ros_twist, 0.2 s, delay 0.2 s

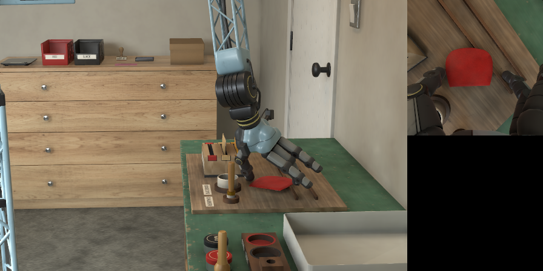R 597 -462 44, 44 11 -89, 47 -87 13, 121, tips 0 -75 176, 30 125 157, 0 69 178, -30 124 157. Camera -202 -1860 569, 38 89 -25, 92 -40 0

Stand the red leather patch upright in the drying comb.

twist: {linear: {x: 0.055, y: -0.054, z: 0.001}, angular: {x: 0.00, y: 0.00, z: 0.00}}
gripper: {position: 0.117}
thumb: {thumb_x: 0.000, thumb_y: 0.009, thumb_z: -0.001}
index: {index_x: 0.000, index_y: 0.000, index_z: 0.000}
middle: {middle_x: 0.000, middle_y: 0.000, middle_z: 0.000}
ring: {ring_x: 0.000, ring_y: 0.000, ring_z: 0.000}
